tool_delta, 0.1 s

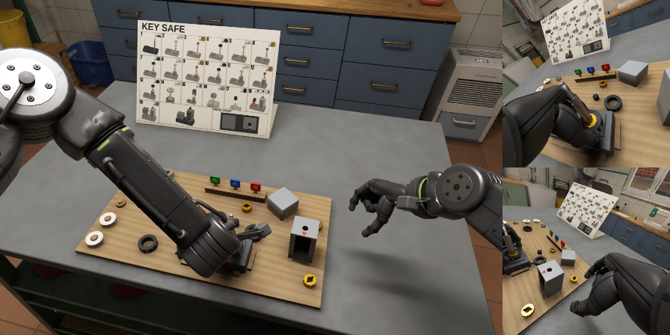R 196 496 390, -40 91 -8, -19 0 98, 30, tips 13 10 105, 13 69 105, 6 36 62, -8 34 56, -18 33 50. L -41 573 391, 27 96 12, 39 0 -92, 22, tips 13 -15 104, 13 -62 105, 6 -38 53, -8 -35 47, -18 -35 43. Base. Camera 638, 0 69 73, 100 1 0

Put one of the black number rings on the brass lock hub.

R500500500500500500499t500500500i500500500m500500500r500500500l500501499 L500500500500500500504t500504500i500497500r500501501l500500500 B500500500
